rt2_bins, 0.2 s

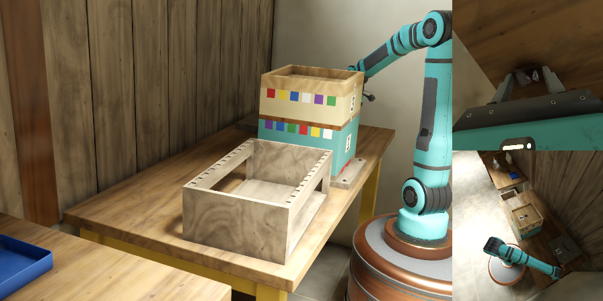R 268 -504 25, 0 0 -100, 47 88 0, 60. Camera 673 1708 609, 7 -94 -32, -100 -9 3

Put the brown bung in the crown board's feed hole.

0 128 128 128 128 128 128 116
